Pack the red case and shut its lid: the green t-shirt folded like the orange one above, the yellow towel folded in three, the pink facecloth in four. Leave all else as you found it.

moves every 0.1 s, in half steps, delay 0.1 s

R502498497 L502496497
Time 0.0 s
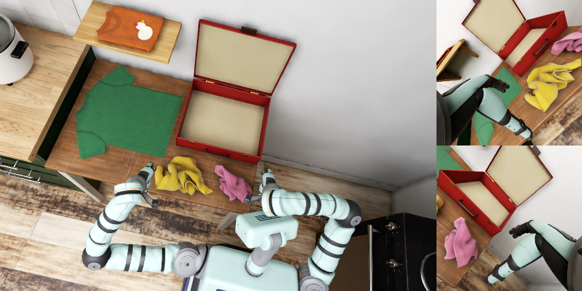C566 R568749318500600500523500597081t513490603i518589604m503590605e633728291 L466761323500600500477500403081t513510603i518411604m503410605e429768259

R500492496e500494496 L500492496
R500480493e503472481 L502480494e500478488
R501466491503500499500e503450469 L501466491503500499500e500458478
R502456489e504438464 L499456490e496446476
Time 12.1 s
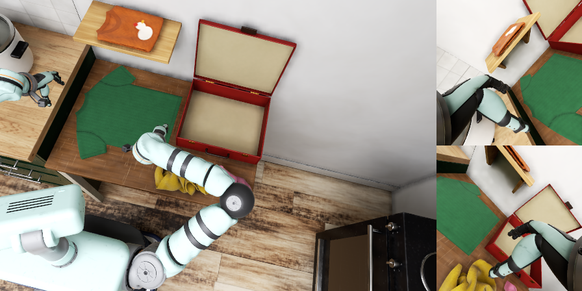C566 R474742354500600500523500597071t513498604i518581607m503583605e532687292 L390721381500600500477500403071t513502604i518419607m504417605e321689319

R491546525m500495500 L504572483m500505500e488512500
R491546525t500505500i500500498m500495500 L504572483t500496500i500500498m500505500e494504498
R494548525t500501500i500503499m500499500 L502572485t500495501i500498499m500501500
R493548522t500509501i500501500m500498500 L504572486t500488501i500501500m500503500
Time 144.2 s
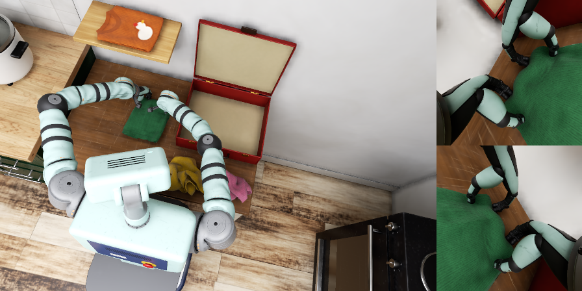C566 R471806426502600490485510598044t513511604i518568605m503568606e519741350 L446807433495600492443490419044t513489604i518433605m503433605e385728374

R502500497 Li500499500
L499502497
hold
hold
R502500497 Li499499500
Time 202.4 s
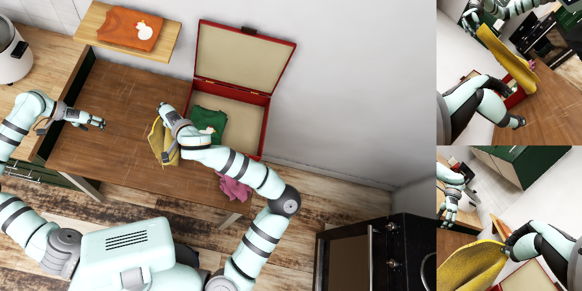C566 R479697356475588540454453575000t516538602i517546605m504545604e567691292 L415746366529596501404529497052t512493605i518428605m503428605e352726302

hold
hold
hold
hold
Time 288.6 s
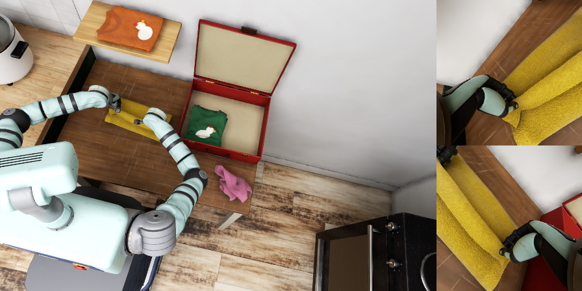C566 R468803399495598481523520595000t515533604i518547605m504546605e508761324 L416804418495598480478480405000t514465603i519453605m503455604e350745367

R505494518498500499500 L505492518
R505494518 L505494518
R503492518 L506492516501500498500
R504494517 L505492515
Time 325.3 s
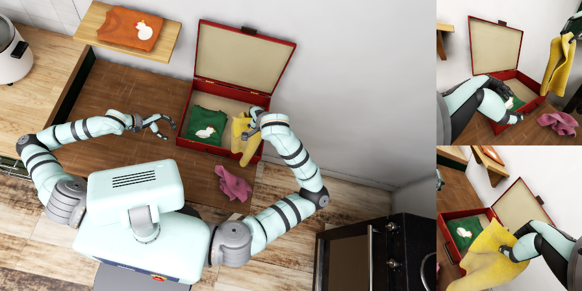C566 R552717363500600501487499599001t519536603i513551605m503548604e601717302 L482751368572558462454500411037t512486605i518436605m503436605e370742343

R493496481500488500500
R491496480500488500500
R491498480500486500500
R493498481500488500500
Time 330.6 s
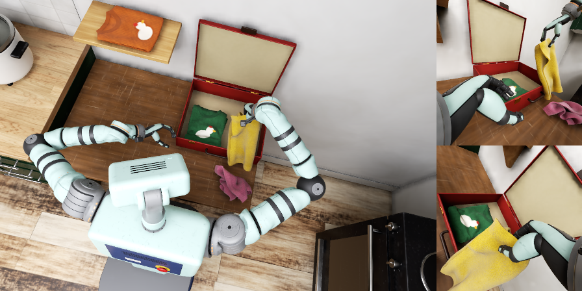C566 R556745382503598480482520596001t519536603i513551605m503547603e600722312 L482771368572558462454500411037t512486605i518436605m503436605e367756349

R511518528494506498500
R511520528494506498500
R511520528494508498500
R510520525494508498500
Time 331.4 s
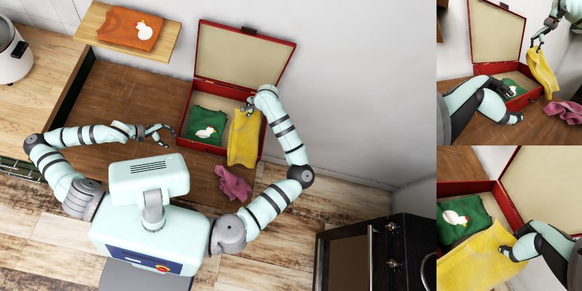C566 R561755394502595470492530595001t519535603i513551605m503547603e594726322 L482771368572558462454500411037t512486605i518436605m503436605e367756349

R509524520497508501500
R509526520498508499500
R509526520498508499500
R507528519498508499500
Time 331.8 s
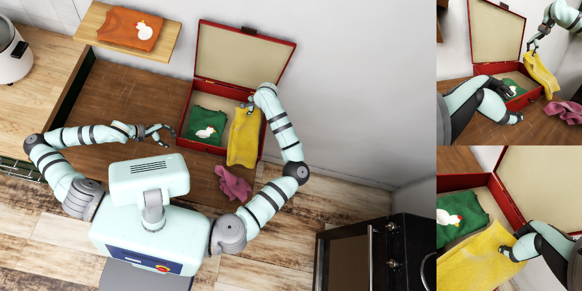C566 R562761399501595468497532595001t519535603i513551605m503547603e592728324 L482771368572558462454500411037t512486605i518436605m503436605e367756349

R508530517496508500500
R509528515496508500500
R505516508
hold
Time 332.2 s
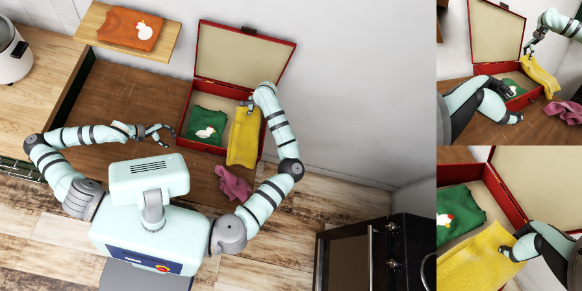C566 R564768403499594465503535594001t519535603i513551605m503547603e589731327 L482771368572558462454500411037t512486605i518436605m503436605e367756349

hold
hold
R501496498
R502498501
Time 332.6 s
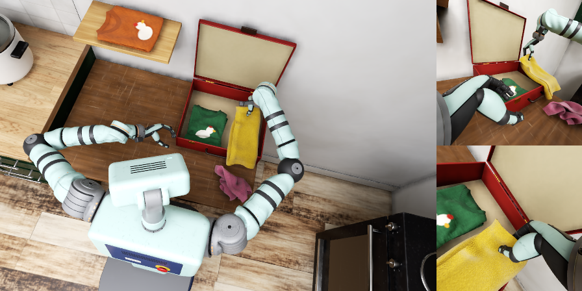C566 R564768403499594465503535594001t519535603i513551605m503547603e589731327 L482771368572558462454500411037t512486605i518436605m503436605e367756349

R502502508503504499500
R503508518504506500500
R502512523504506500500
R502512523504506498500
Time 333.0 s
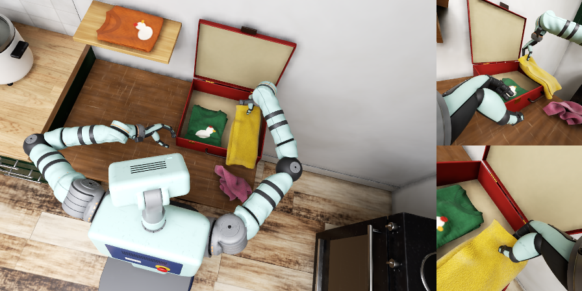C566 R565770406498594467506533594001t519535603i513551605m503547603e588732329 L482771368572558462454500411037t512486605i518436605m503436605e367756349

R503512521504506498500
R503512521504504500500
R504514519504504500500
R503514518506506499500
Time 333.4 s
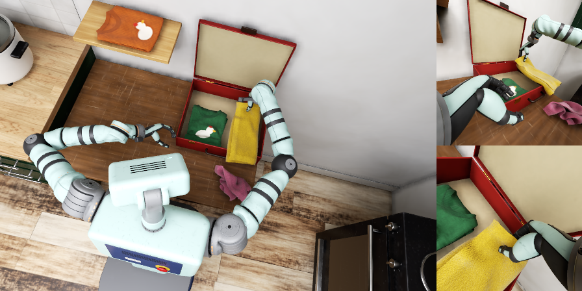C566 R565774412497595470509531595002t519535603i513551605m503548604e584735332 L482771368572558462454500411037t512486605i518436605m503436605e367756349

R504514519506506499500
R504514519506506499500
R505516518507504500500
R505516518508504498500
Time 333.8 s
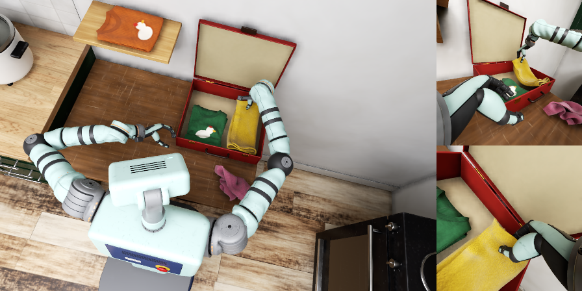C566 R567778417496596474513527595002t519535603i513551605m503548604e582737334 L482771368572558462454500411037t512486605i518436605m503436605e367756349

R505516518508504498500
R505518518510504499500
R505518518511504498500
R504518517511504498500
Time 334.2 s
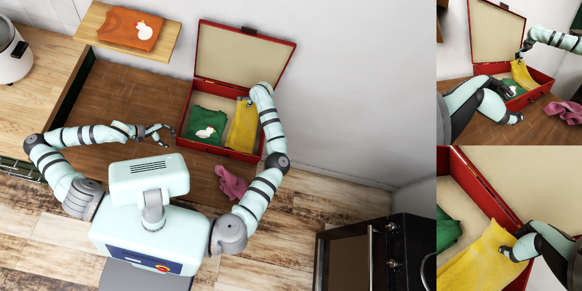C566 R568782421497598479516521596002t518535603i513551605m503548604e580739335 L482771368572558462454500411037t512486605i518436605m503436605e367756349

R503520514510504499500
R505520510510504499500
R503520507510502499500
R501522503510502499500
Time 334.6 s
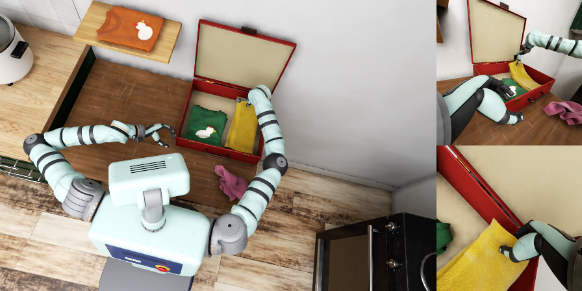C566 R569788425497599487519513597002t518536603i513551605m503548604e580743335 L482771368572558462454500411037t512486605i518436605m503436605e367756349

R502524501511502498500i504479491
R504524500509502496500
R503524499508502498500
R501524498510502499500
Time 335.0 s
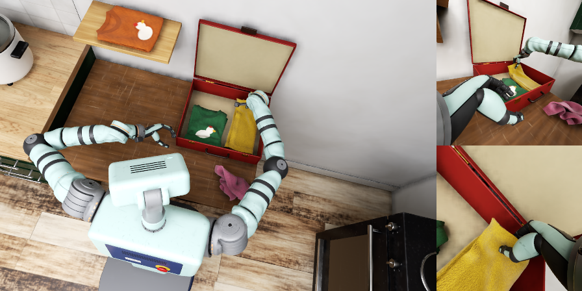C566 R569793426499600493520507598001t518536603i513551605m503548604e581746333 L482771368572558462454500411037t512486605i518436605m503436605e367756349

R502526497510502499500
R504526498508502498500
R501516498
R499502497503500499500
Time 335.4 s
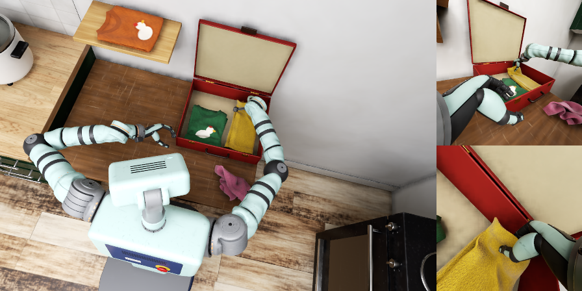C566 R570799426500600499522501598001t518536603i513551605m503548604e582750331 L482771368572558462454500411037t512486605i518436605m503436605e367756349

hold
hold
R500500493498502499500
R500504488497502501500
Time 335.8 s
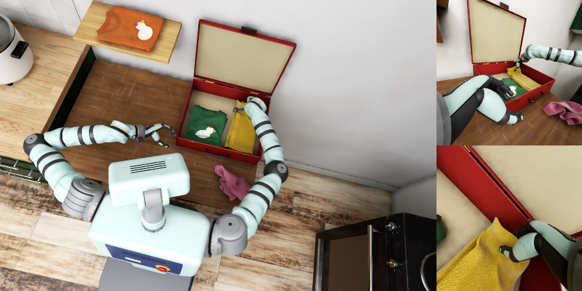C566 R570799426500600500522500598001t518536603i513551605m503548604e583751331 L482771368572558462454500411037t512486605i518436605m503436605e367756349

R499506487497502501500
R499504487497502501500
R500504486497502501500
R500504488
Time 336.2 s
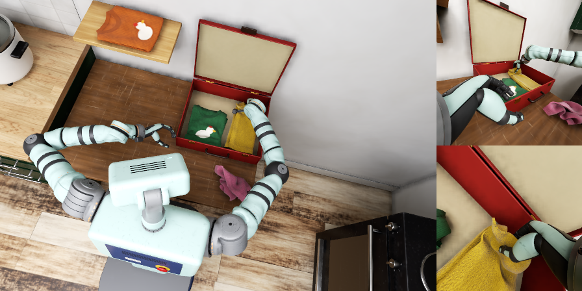C566 R570801424500600498523502597001t518536603i513551605m503548604e584751330 L482771368572558462454500411037t512486605i518436605m503436605e367756349

R500502493
R500500496
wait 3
R501496498t497517492i504483493m501495498
Rt496502498i504493497m501501500
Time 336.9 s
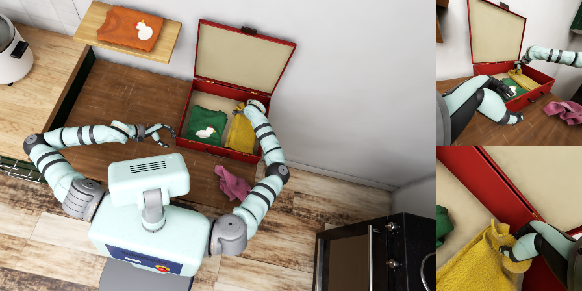C566 R570802423500600497523503597002t518536603i513551605m503548604e584751330 L482771368572558462454500411037t512486605i518436605m503436605e367756349

R500496500t494492501i503499500m500503501
R500494500503500499500t492485501i502506500m500510501
R500494500t491490501i502502500m500505501
R500494500503500499500t493487501i502508500m500509501
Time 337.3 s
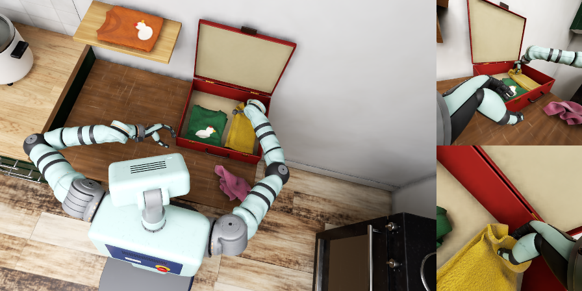C566 R570801424500600498523502597016t515526604i517554605m503554605e584751330 L482771368572558462454500411037t512486605i518436605m503436605e367756349

Rt498491500i501508500m500507500
Rt501495500i500506500m500506500
hold
Ri499500500
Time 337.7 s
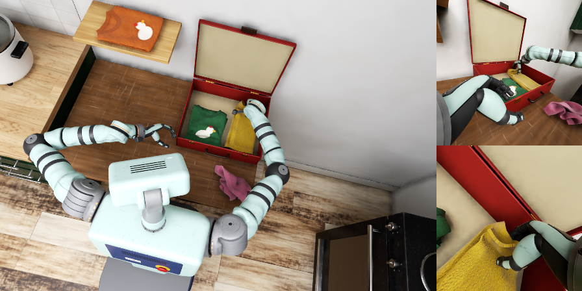C566 R570801424500600499523501597032t512517604i518561605m503562605e584751329 L482771368572558462454500411037t512486605i518436605m503436605e367756349

hold
hold
R501494498502500501500i500501500
R502478501507500500500
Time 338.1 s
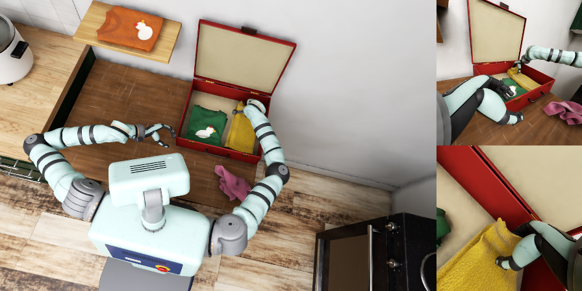C566 R570801424500600499523501597032t512517604i518561605m504562605e584751329 L482771368572558462454500411037t512486605i518436605m503436605e367756349

R501462503514500497500t500499500m500501500
R500454500514500497500
R499454497511500498500i500501500
R500454496
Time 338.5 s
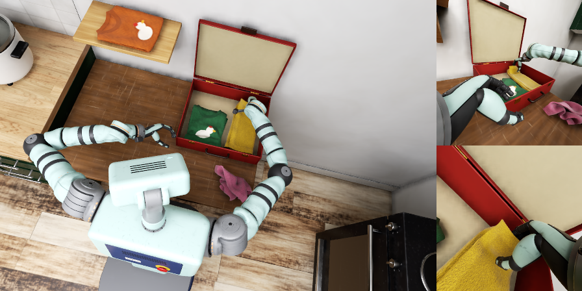C566 R570794425502600508523492597034t512516604i518562605m503563605e587749327 L482771368572558462454500411037t512486605i518436605m503436605e367756349

R500454493506500499500t500499500
R500456488
R498458485
R498460480
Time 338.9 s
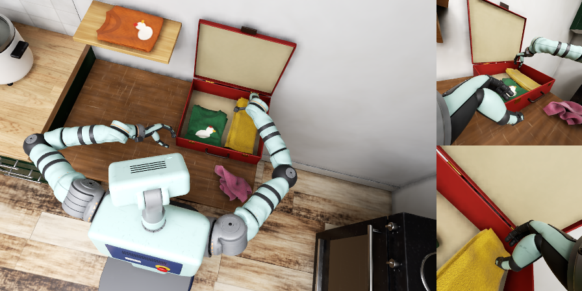C566 R570784424503599511523488597035t512516604i518563605m503563605e590745325 L482771368572558462454500411037t512486605i518436605m503436605e367756349

R498462477m500501500
R499462471
R498464466
R499468461
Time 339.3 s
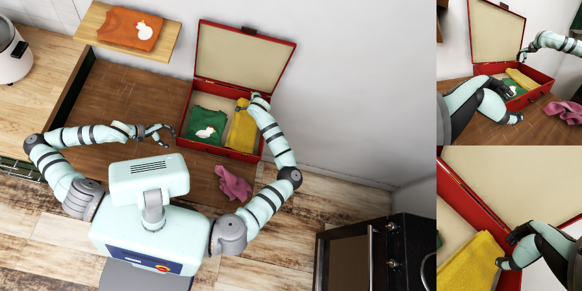C566 R570777419503599512523488597035t512516604i518563605m503563605e593742323 L482771368572558462454500411037t512486605i518436605m503436605e367756349

R497470460497500501500t501499500i500501500
R497470460
R497472460e518478479
R497478460497500501500
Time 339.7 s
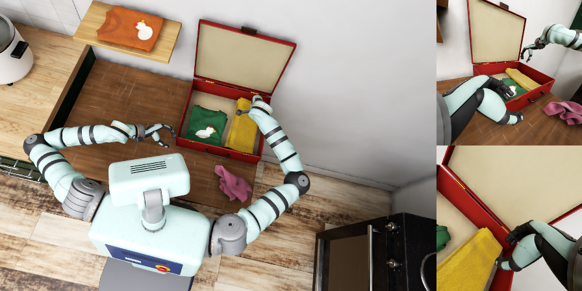C566 R569771411502599511523489597036t513515604i518564605m503564605e598739318 L482771368572558462454500411037t512486605i518436605m503436605e367756349

R499480461m500501500
R499480461496500502500
R497482460494500501500t500499500
R497482460494498501500
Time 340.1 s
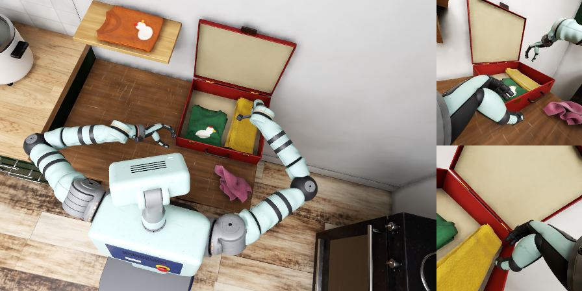C566 R569767402502600509524491597037t513515604i518564605m503565605e602734311 L482771368572558462454500411037t512486605i518436605m503436605e367756350

R497482460
R496484457496500502500
R496486457494500501500i500501500
R496486457494500501500
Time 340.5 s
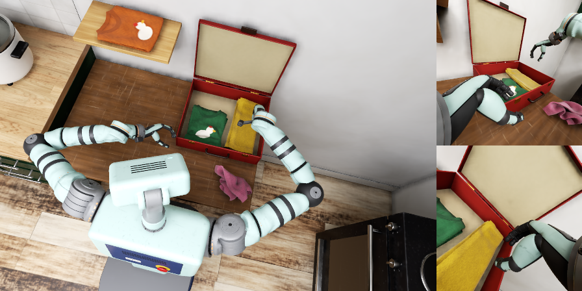C566 R568764394501600506523494597038t513514604i518564605m503565605e604731306 L482771368572558462454500411037t512486605i518436605m503436605e367756350

R497486456
R498488454496500500500
R497492453494500501500t500499500m500501500
R494494454494500501500
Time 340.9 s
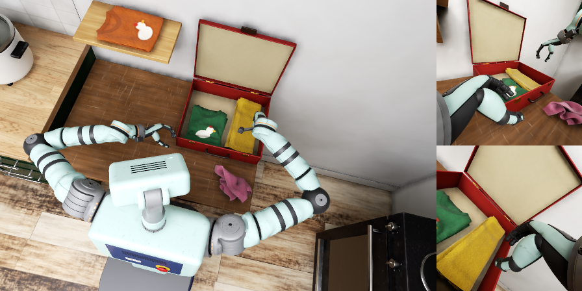C566 R568762384501600503523497597038t513514604i518565605m503565605e607727300 L482771368572558462454500411037t512486605i518436605m503436605e367756350

R496494457494500501500
R498496473
hold
hold
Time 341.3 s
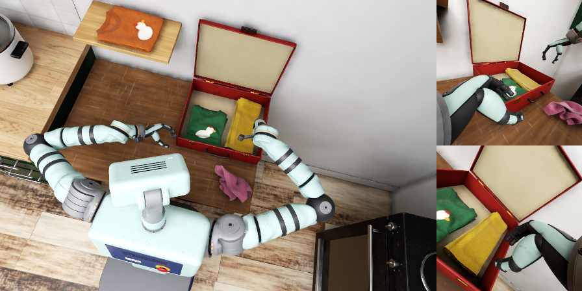C566 R567761376500600500523500597039t513513604i518565605m503566605e608724294 L482771368572558462454500411037t512486605i518436605m503436605e367756350

R498496499
R499496497
B494506500
B485517500
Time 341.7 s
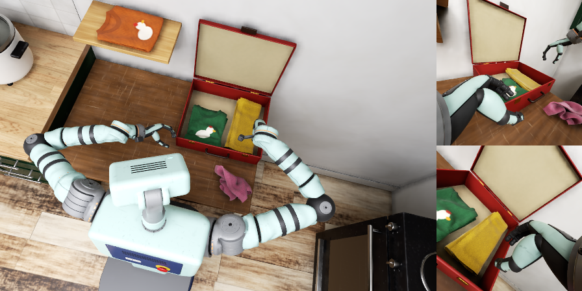C566 R567761376500600500523500597039t513513604i518565605m503566605e608724294 L482771368572558462454500411037t512486605i518436605m503436605e367756350

L493494493501500498500 B476528500
L484494492 B468536500
B464540500
B464541500
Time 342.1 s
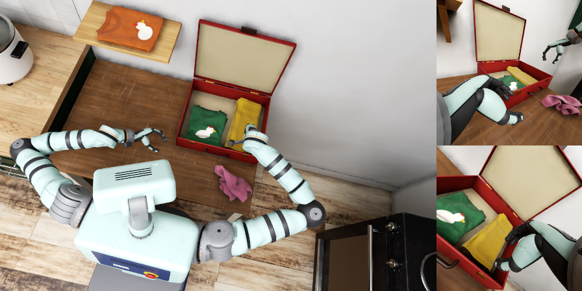C566 R551761367500600500523500597039t513513604i518565605m503566605e590724284 L466771359572558462454500411037t512486605i518436605m503436605e348756339

B467537500
B474529500
B483519500
B493508500
